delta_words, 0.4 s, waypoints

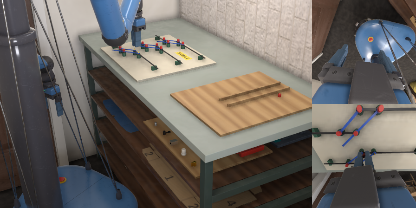R -113 662 1874, 0 100 0, 59 0 -81, 10. L -504 912 1723, 0 100 0, 79 0 -62, 94. Base. Camera 1508, -2 46 89, 100 4 0

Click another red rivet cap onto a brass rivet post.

R left 10 away 6 tipaway 0 close 10 L right 0 B500500500
